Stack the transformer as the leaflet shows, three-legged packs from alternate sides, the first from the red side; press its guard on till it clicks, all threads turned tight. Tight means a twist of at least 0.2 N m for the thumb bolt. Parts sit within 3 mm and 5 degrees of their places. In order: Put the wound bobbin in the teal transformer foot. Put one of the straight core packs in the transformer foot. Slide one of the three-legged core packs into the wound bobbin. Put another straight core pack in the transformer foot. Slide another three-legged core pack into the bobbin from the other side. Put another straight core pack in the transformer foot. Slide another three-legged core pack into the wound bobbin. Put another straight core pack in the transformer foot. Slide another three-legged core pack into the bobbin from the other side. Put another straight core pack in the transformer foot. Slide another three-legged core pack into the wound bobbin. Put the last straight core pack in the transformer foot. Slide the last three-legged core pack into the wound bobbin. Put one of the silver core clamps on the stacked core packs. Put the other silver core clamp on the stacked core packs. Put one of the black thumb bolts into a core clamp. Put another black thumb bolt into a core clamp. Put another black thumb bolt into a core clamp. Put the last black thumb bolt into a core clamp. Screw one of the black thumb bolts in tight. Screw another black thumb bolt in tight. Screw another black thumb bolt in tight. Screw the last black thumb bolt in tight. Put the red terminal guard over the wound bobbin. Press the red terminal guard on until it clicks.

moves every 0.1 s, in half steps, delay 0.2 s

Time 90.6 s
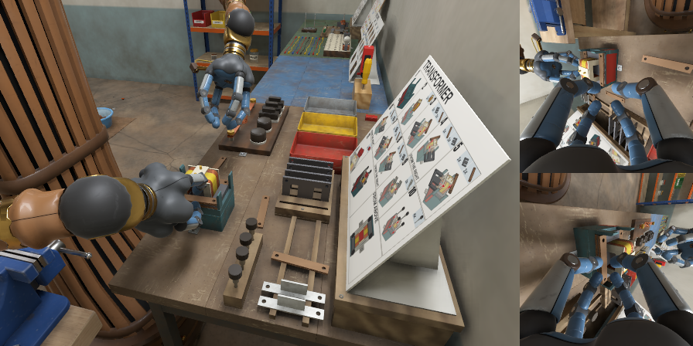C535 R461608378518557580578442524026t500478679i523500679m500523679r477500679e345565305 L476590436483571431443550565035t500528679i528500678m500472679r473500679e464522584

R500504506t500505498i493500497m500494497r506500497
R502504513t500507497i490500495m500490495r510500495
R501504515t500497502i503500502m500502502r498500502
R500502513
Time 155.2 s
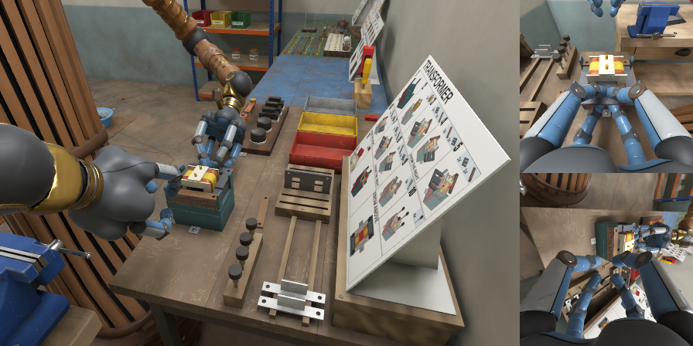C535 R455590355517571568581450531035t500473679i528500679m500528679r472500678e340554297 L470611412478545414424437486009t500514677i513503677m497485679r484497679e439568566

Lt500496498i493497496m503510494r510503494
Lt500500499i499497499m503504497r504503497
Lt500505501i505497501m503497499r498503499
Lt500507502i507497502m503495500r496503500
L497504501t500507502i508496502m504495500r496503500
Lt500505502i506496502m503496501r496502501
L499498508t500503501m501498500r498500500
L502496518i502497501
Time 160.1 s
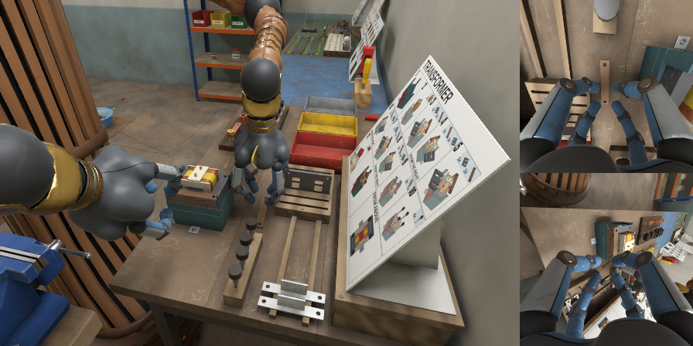C535 R455590355517571568581450531035t500473679i528500679m500528679r472500678e340554297 L502621398500600500419500442039t500529679i529500679m500471679r471500679e502533501

L498516499e499502491
L499534502
L499538504500502500500
L499532504
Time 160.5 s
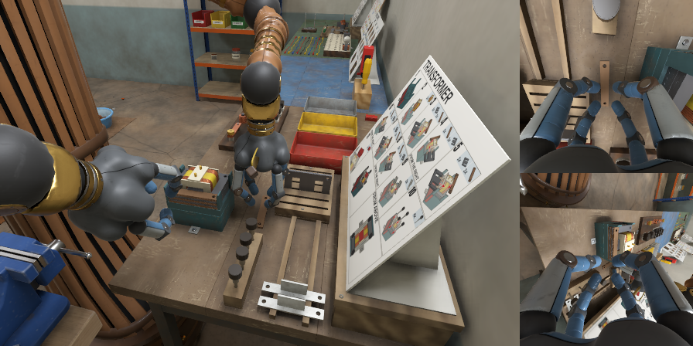C535 R455590354517571568581450531035t500473679i528500679m500528679r472500678e340554298 L502625397500600500419500442039t500529679i529500679m500471679r471500679e501535500

L499526502
L497520501
L499514504
L501510503m503497501
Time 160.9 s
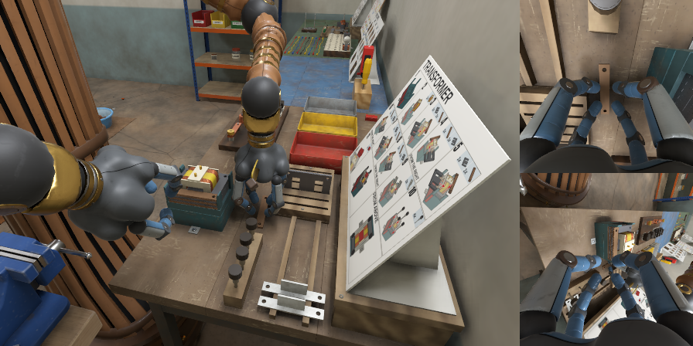C535 R455590354517571568581450531035t500473679i528500679m500528679r472500678e340554298 L502630397500600500418501443037t500529679i529500679m498473678r471500679e500537499

L499504502m504495502
L494504504m505494503
L490502505m505493503e502498501
L488502504m505493503
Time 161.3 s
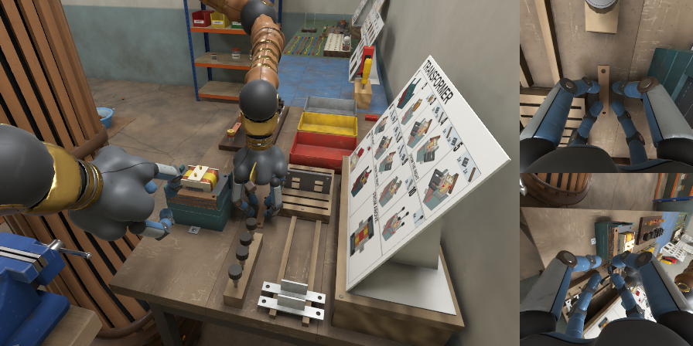C535 R455590354517571568581450531035t500473679i528500679m500528679r472500678e340554297 L501631397501600500418501442035t500529679i529500679m497474677r471500679e500538499

L485504506m504493503
L485502506i498502499m503493504
L490492505i497503499m502493504
L497480503
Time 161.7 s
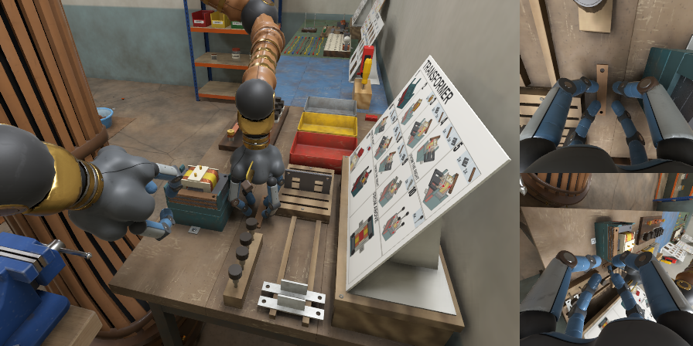C535 R455590354517571568581450531035t500473679i528500679m500528679r472500678e340554297 L499631398501600500418501443038t500529679i531498680m502472678r471500679e500538500

L506474502m500496502
L509474499i500499500m498503499
L506482500m497504498
Lm498504498
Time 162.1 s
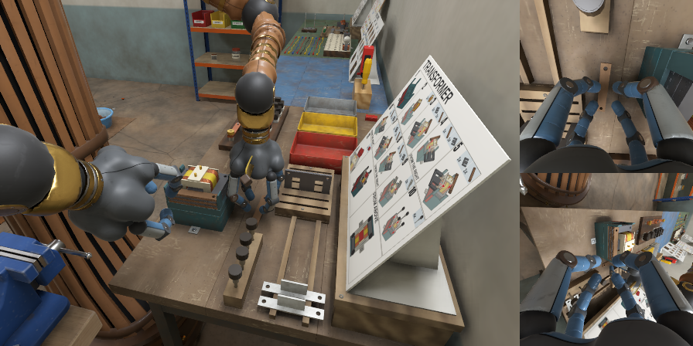C535 R455590354517571568581450531035t500473679i528500679m500528679r472500678e340554297 L500627398500600500418500443044t500529679i529501679m503466681r471500679e501537501

hold
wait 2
Lt500496500i495500500m499506499r505500500
hold
Lt500496500i495500500m500506500
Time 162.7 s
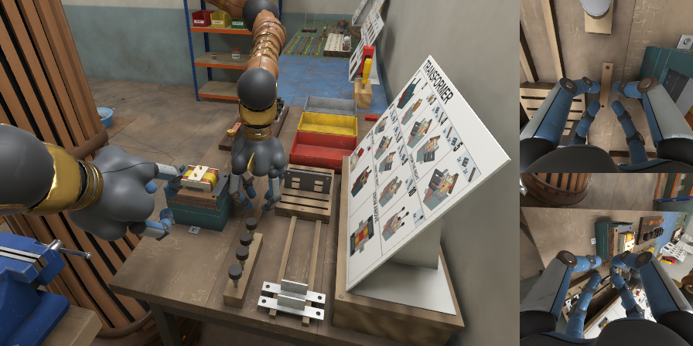C535 R455590354517571568581450531035t500473679i528500679m500528679r472500678e340554297 L500626398500600500418500443038t500529679i528500679m500471679r472500679e501536501

Lt500499500i497500499m500502499r502500499
Lt500496498i493500497m500506497r506500497
Lt500501500i499500500m500501500r500501500
L499502502500504500500t500498499i496500498m500504499r504500499
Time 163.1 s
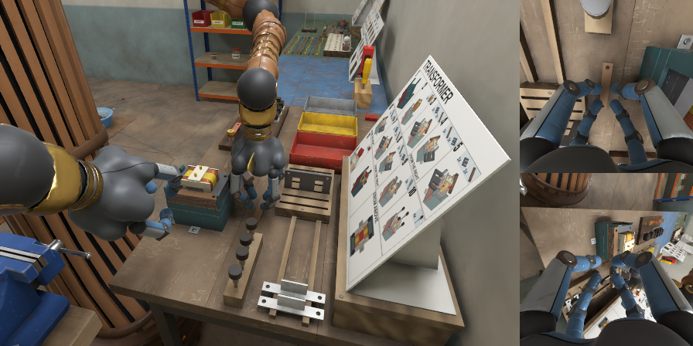C535 R455590354517571568581450531035t500473679i528500679m500528679r472500678e340554297 L500626398500600500418500443029t500525679i524500679m500476678r476500678e501536501

L501506503500510500500t500497499i495500498m500505498r505500498
L503510503500514500500m500506497e503492492
L503514503500514500500t500497499
L501518503500510500500t500503501i504500502m500495502r495500502
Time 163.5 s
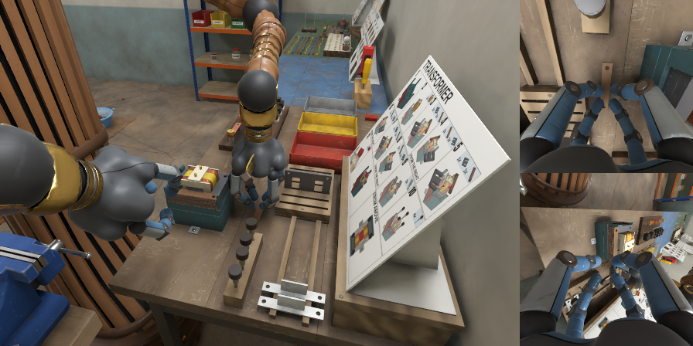C535 R455590354517571568581450531035t500473679i528500679m500528679r472500678e340554297 L501627398500600500415500447021t500522677i518500676m500481676r481500676e501536500

L501520503t500501500i501500500m500499501r499500501
L499514502498502499500t500499499i498500499m500502499r502500499
L497506503t500497499
Lm500503499r503500499
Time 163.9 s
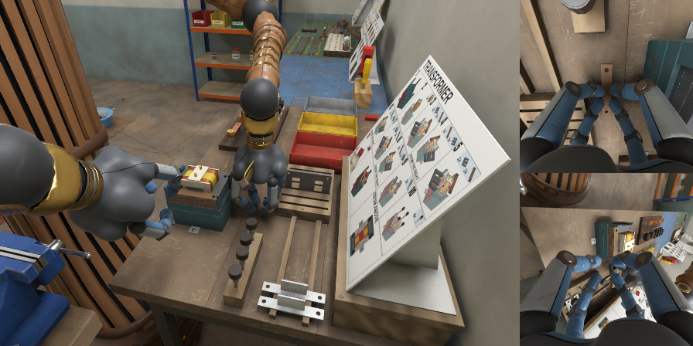C535 R455590354517571568581450531035t500473679i528500679m500528679r472500678e340554298 L501631398500600500412500453020t500522677i518500676m500482676r482500676e501536499

L499500502
Lt500501501i501500501m500499501r499500501
Lt500499500i499500500m500500501r500500501
Lt500499500m500501500r501500500
hold
Lt500499500i499500500
hold
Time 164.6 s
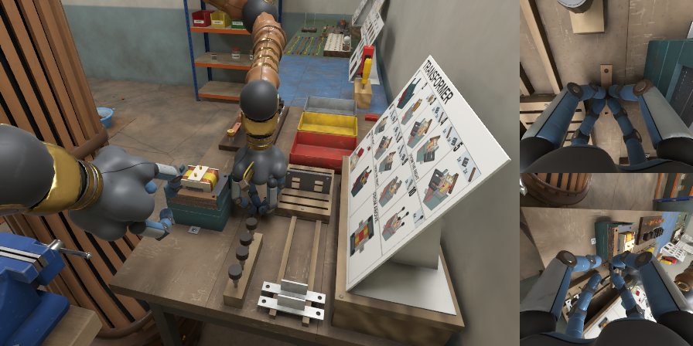C535 R455590354517571568581450531035t500473679i528500679m500528679r472500678e340554298 L501631398500600500412500453015t500520677i514500675m500485675r485500675e500536500

L499498502
L499488502t500501500i502500501m500498501r498500501
L499478504
L499474504t500500501i501500501m500499501r499500501
L499476502t500499500i499500500m500501500r501500500
L499484502t500499502i501500503m500499503r499500503e506488494
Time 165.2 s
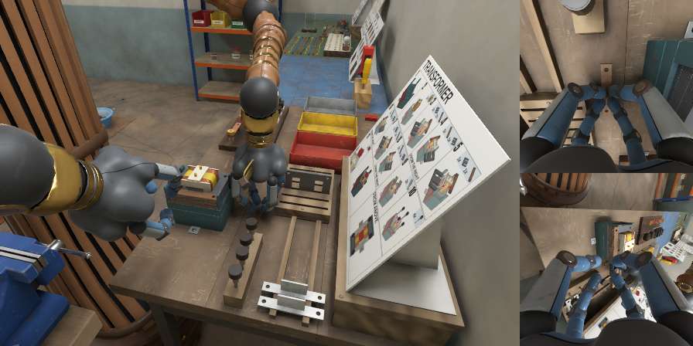C535 R455590354517571568581450531035t500473679i528500679m500528679r472500678e340554298 L501628398500600500412500453016t500520677i515500676m500484676r484500676e501535500

Lt500498502i500500503m500500503r500500503
Lt500497501i499500502m500501502r501500502
Lt500495500i496500500m500504500r504500500
Lt500494500i495500500m500505500r505500500
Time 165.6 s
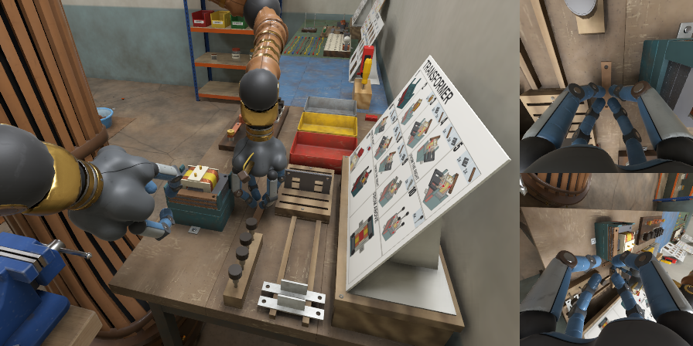C535 R455590354517571568581450531035t500473679i528500679m500528679r472500678e340554298 L501626398500600500412500453016t500519679i516500679m500483679r483500679e502534500

Lt500495500i495500500m500505500r505500500
Lt500495500i495500500m500505500r505500500
Lt500500499i501500499m500499499r499500499
L499490502t500507499i508500499m500493499r493500499
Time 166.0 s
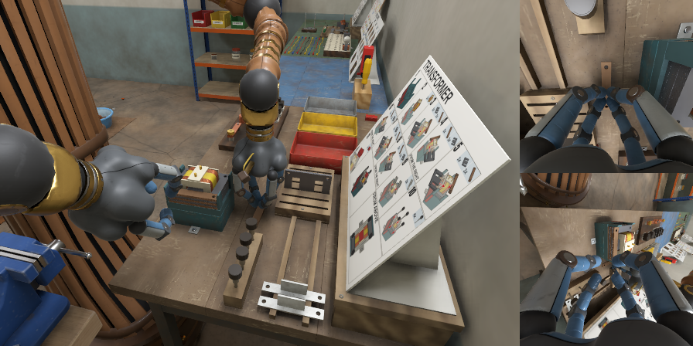C535 R455590354517571568581450531035t500473679i528500679m500528679r472500678e340554298 L501626398500600500412500453006t500513679i512500680m500487680r487500680e502534500

L499478502t500513501i511500499m500490499r489500499
L499474502t500509500m500491500r491500500
L497478501
L499486502
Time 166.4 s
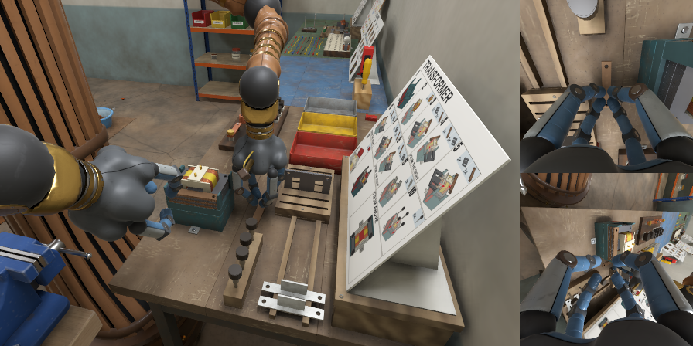C535 R455590354517571568581450531035t500473679i528500679m500528679r472500678e340554298 L501623398500600500412500453021t500522680i519500679m500481679r481500678e502532501

hold
hold
hold
hold
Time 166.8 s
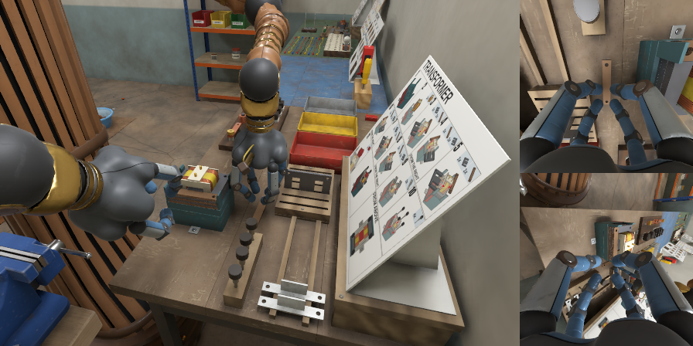C535 R455590354517571568581450531035t500473679i528500679m500528679r472500678e340554298 L501621398500600500412500453026t500523679i523500679m500477679r477500679e503532501

L497516503
L497532503e494512492
L499536504e495512490
L499532502500500500500
L499528502
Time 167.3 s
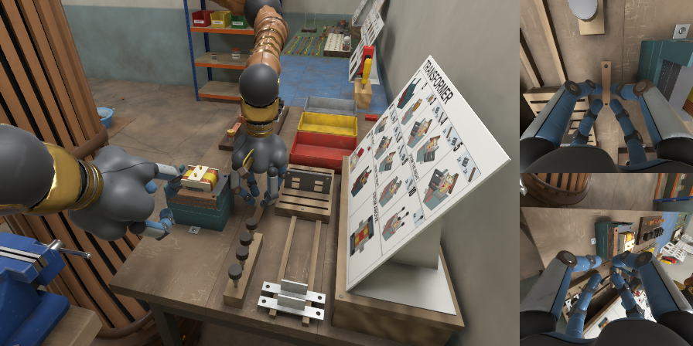C535 R455590354517571568581450531035t500473679i528500679m500528679r472500678e340554298 L501625398500600500412500453026t500523679i523500679m500477679r477500679e502533500

L499520504
L499510504
hold
Lm501497502
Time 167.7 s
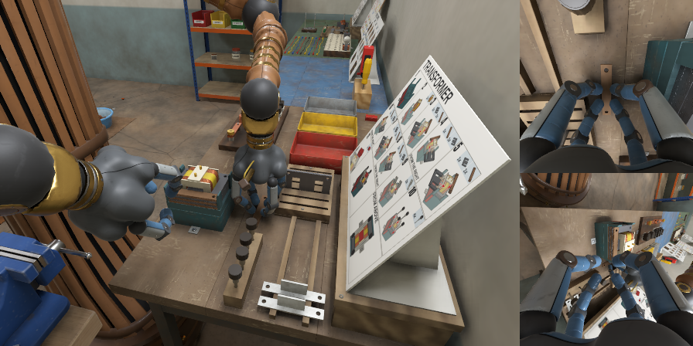C535 R455590354517571568581450531035t500473679i528500679m500528679r472500678e340554297 L501631398500600500412500453024t500523679i523500679m499479678r477500679e501536499

Lt500497500i497500500m501499502r503500500
Lt500495500i495500500m501502502r505500500
Lt500495500i494500500m501502501r500499500
Lt500495500i494500500m501503501r500499499
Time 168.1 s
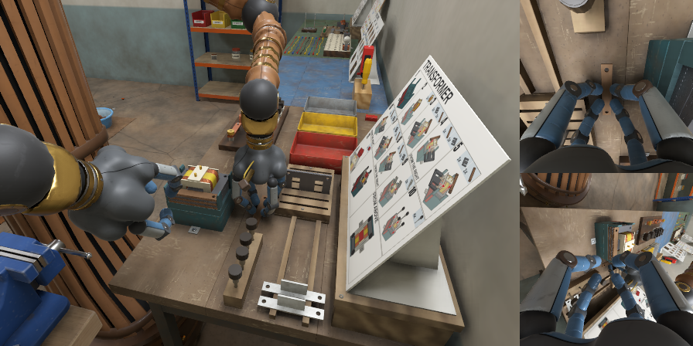C535 R455590354517571568581450531035t500473679i528500679m500528679r472500678e340554297 L501631398501600500412501452020t500520679i521500679m499481678r478501680e501536499

Lt500500499i499500499m501504500
Lm501503501
Lm501503501
Lm501502502
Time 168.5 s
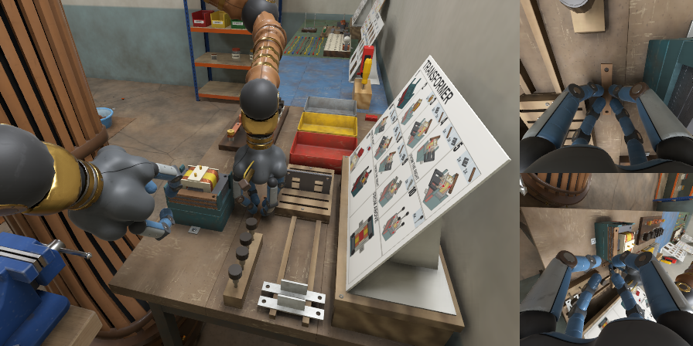C535 R455590354517571568581450531035t500473679i528500679m500528679r472500678e340554297 L501631398500600500412500453015t500520679i519499680m499485678r477501679e501536499

Lm501503501
Lm501498501
Lt500496498i495501497m501502498r506499497
Lt500494497i492501496m500505496r509499496
L496502501
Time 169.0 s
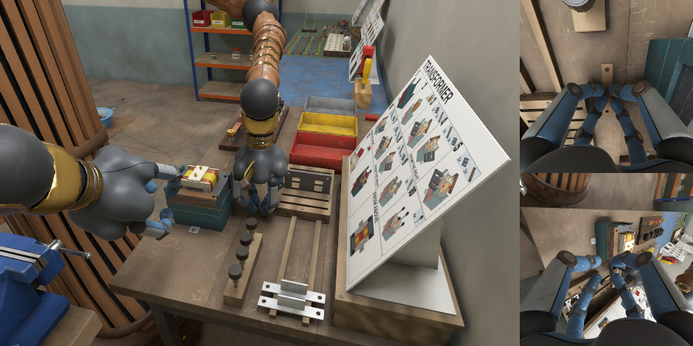C535 R455590354517571568581450531035t500473679i528500679m500528679r472500678e340554297 L502631398500600500412501453012t500521679i519499679m500489678r477501679e501536499

L497490501
L499478504
L499472504
L499476504
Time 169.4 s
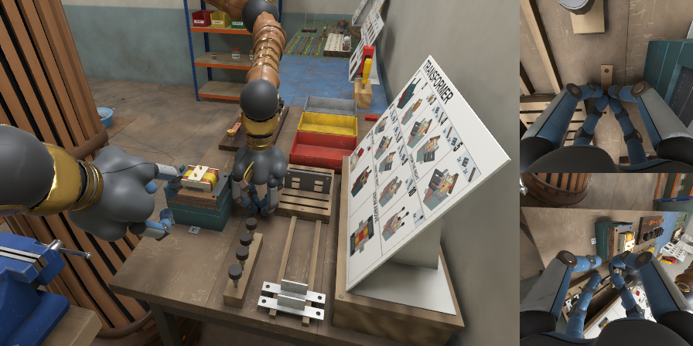C535 R455590354517571568581450531035t500473679i528500679m500528679r472500678e340554297 L501631398500600500412500453005t500518678i519497679m500493675r482501677e501536499

L499484502
hold
hold
hold
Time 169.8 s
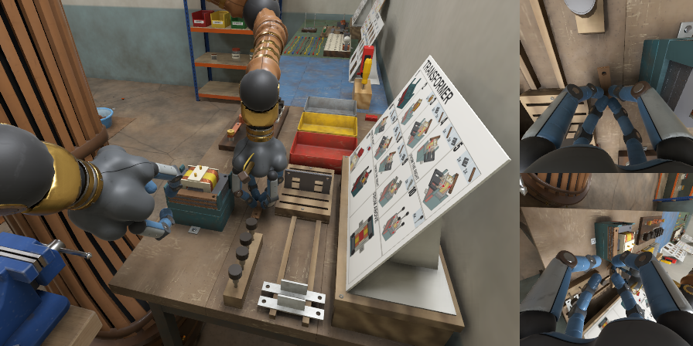C535 R455590354517571568581450531035t500473679i528500679m500528679r472500678e340554297 L501626398500600500412500453006t500519678i517496678m500494675r484500676e502534500

hold
L499506502e500498494
L499514502e498502493
L497518501e496508492
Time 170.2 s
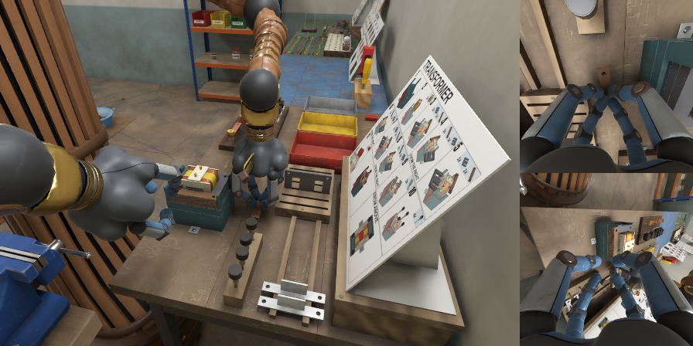C535 R455590354517571568581450531035t500473679i528500679m500528679r472500678e340554298 L501627398500600500412500453006t500519678i517496678m500494675r484500676e502534500

L497518501e496510494
L499510504t500498499i497504498m500496502r499500500
L499502504t500502500i502504500m500489503r496500502
Lt500504501i506504501m500484504r494500503
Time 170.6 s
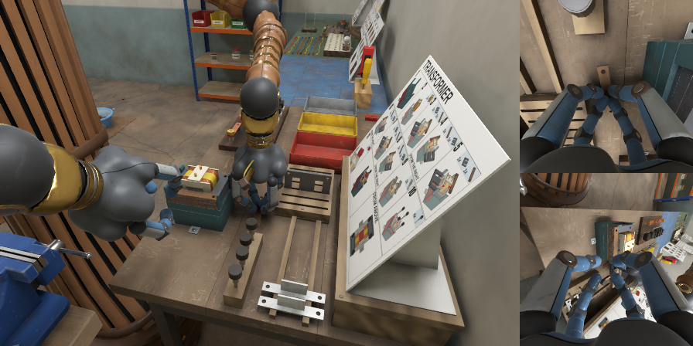C535 R455590354517571568581450531035t500473679i528500679m500528679r472500678e340554298 L501630398500600500412500453006t500519678i517496678m500493675r484500676e501536499

Li506503501r494500502
hold
L499496502
L499478502
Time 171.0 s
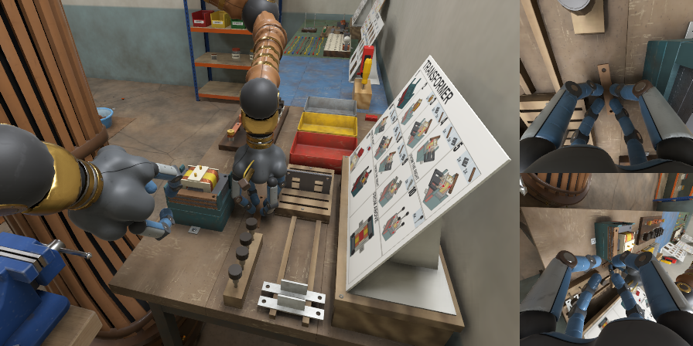C535 R455590354517571568581450531035t500473679i528500679m500528679r472500678e340554298 L501630398500600500412500453024t500522679i522500679m500479678r478500678e501536499

L499460502m501498500
L499456504m500499500
L499462504e509480499
L497478501
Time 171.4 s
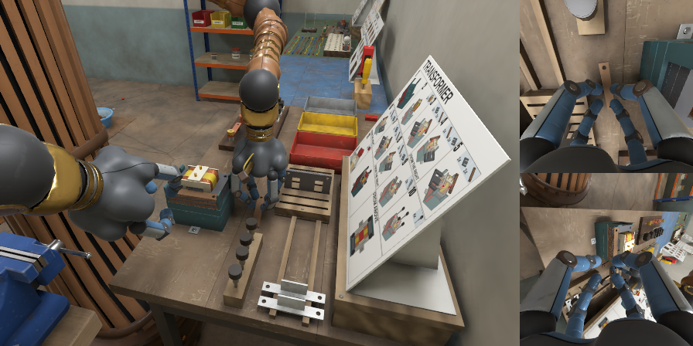C535 R455590354517571568581450531035t500473679i528500679m500528679r472500678e340554298 L501624398500600500412500452026t500523679i523500679m500477678r477500678e502533500

L497492501
L499498502
hold
hold
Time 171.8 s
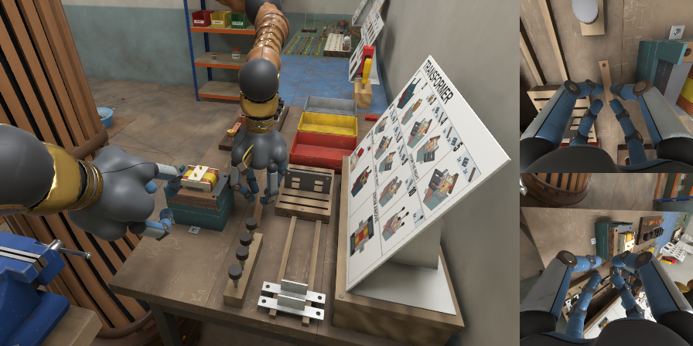C535 R455590354517571568581450531035t500473679i528500679m500528679r472500678e340554298 L501621397500600500412500453026t500523679i523500679m500477679r477500678e503531500

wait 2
L497500503500494500500t500503500i503500500m500497500r497500500
L497500503500488500500
L497500503500484500500t500503500i503500500
L495500502500482500500
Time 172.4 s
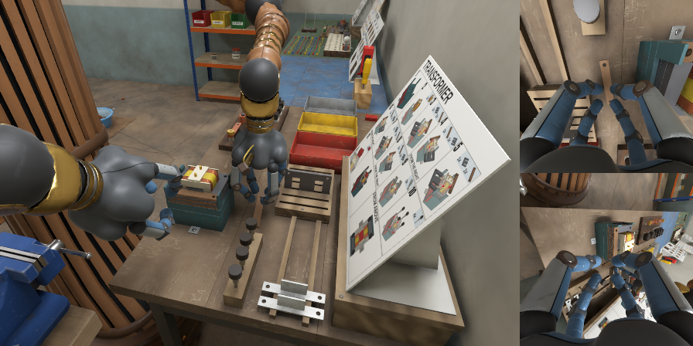C535 R455590354517571568581450531035t500473679i528500679m500528679r472500678e340554298 L501621398500600500413500451027t500524679i523500679m500476679r476500678e503532500

L495500502498484499500
L497500503498490499500
hold
hold
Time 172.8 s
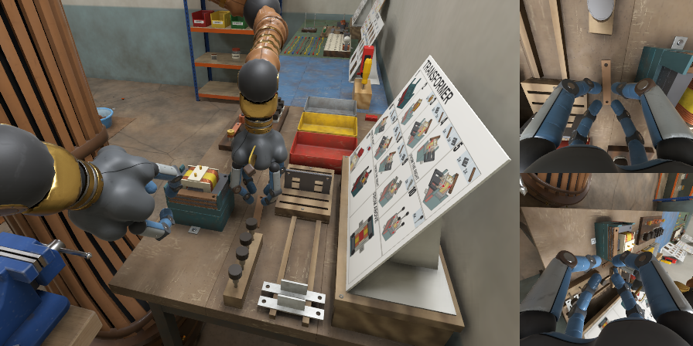C535 R455590354517571568581450531035t500473679i528500679m500528679r472500678e340554298 L500621398500600500420500440033t500526679i526500679m500474679r474500679e502534501

hold
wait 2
L497514501e501500492
L497532501
L499536502
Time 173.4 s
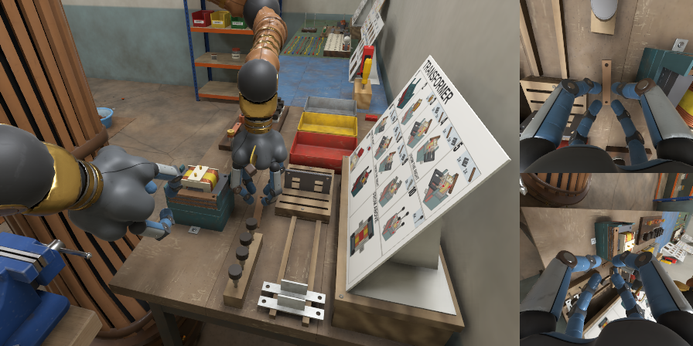C535 R455590354517571568581450531035t500473679i528500679m500528679r472500678e340554298 L500623398500600500421500439033t500526679i526500679m500474679r474500679e502534501

L499532504
L497526503
L499520504
L499510502
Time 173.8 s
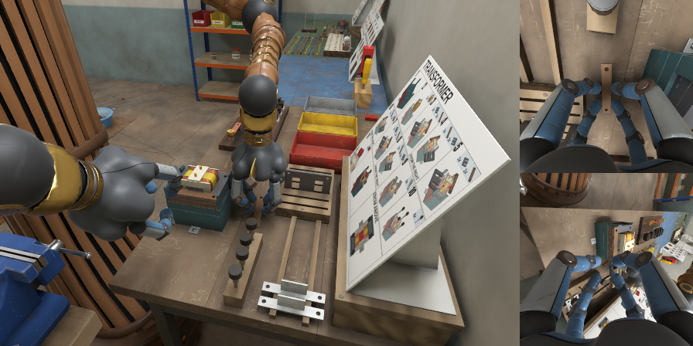C535 R455590354517571568581450531035t500473679i528500679m500528679r472500678e340554297 L500630398500600500420500439033t500526679i526500679m500474679r474500679e500537500

L499502502
hold
Lt500497500i497500500m500502500r502500500
Lt500494500i495500500m500504500r504500500
Lm500504500
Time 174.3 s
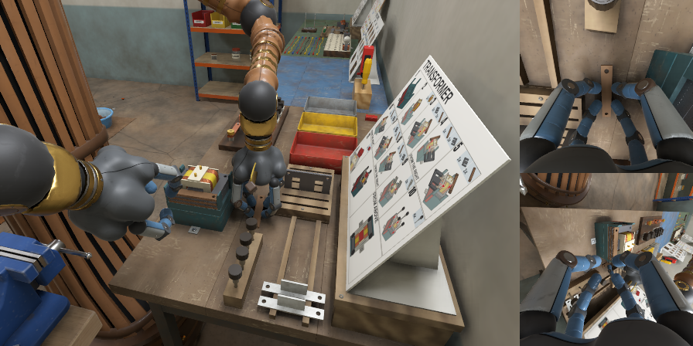C535 R455590354517571568581450531035t500473679i528500679m500528679r472500678e340554297 L500632398500600500421500439033t500526679i526500679m500474679r474500679e499539500

Lt500500499i495500500m500505500r505500500
Lt500501499i500500499m500499500r505500500
Li501500499m500499500r505500500
Lr506499500
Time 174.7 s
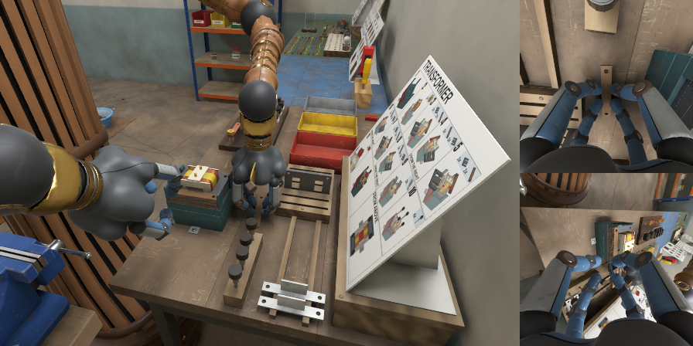C535 R455590354517571568581450531035t500473679i528500679m500528679r472500678e340554297 L500632398500600500421500439026t500523679i522500680m500477679r478501679e499539500

Lr506499499
Lr507499499
Lr507499499
Lr507499499
Lr508499498
Li500501500r509499498
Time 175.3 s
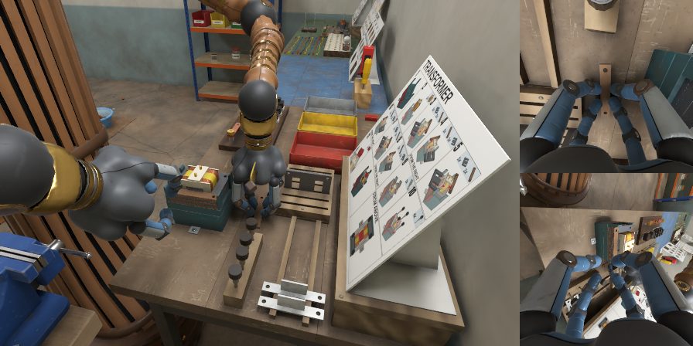C535 R455590354517571568581450531035t500473679i528500679m500528679r472500678e340554297 L500631398500600500421500439028t500524679i525500679m501476679r483501681e499539500

Lr509499498
Lr510499498
Lt500497499i494501498m498506498r508499495
Lt500495497i490501495m498510495r511499492
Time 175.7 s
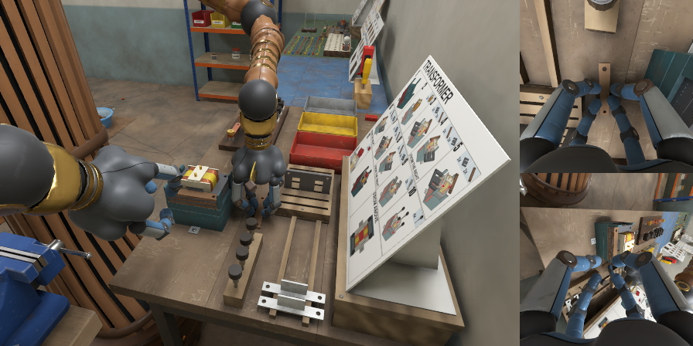C535 R455590354517571568581450531035t500473679i528500679m500528679r472500678e340554297 L500631398500600500421500439029t500524679i526499680m502475679r487501682e500539500

Lt500495498
Li491501496r510497494
Li493501497m496507497
hold
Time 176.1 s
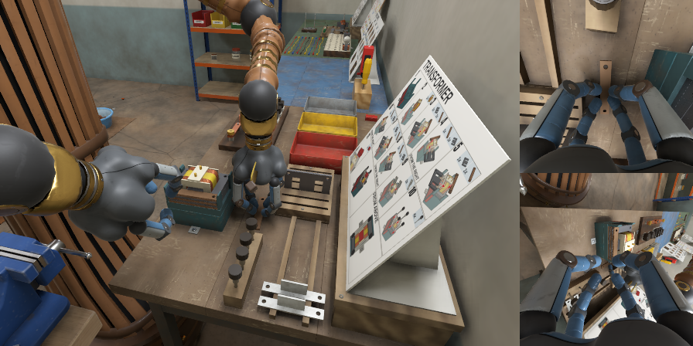C535 R455590354517571568581450531035t500473679i528500679m500528679r472500678e340554297 L500631398500600500421500439021t500519676i524499678m504478678r488505679e499539500

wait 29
L497498501
L497490501
L497478501
L499472502e508484496
L499476504e508484496
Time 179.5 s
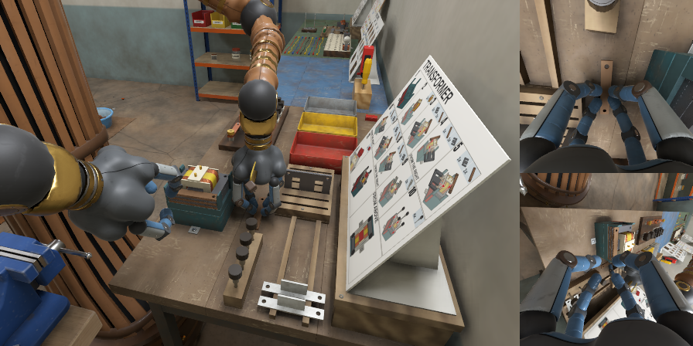C535 R455590354517571568581450531035t500473679i528500679m500528679r472500678e340554297 L500631398500600500421500439021t500519677i522498677m504478678r488505679e500538500

L499486504
hold
L499498502
hold
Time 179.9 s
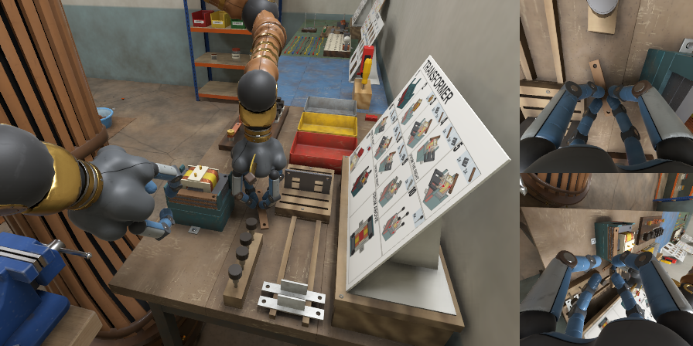C535 R455590354517571568581450531035t500473679i528500679m500528679r472500678e340554298 L500626398500600500421500439021t500519677i517500675m502477679r490505678e501536501

hold
hold
Lt500502501i503500502m499504498r503495498
hold
